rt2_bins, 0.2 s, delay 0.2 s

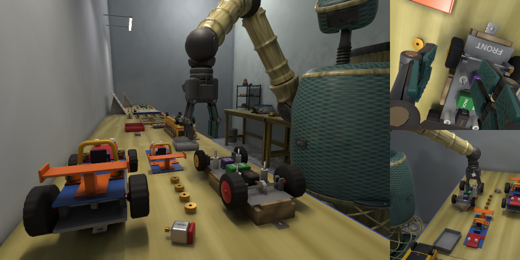R 619 111 135, 0 -1 -100, -99 -11 0, 58. Camera 758 682 246, -20 -96 -18, -98 21 0

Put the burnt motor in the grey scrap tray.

0 110 162 131 127 127 128 156
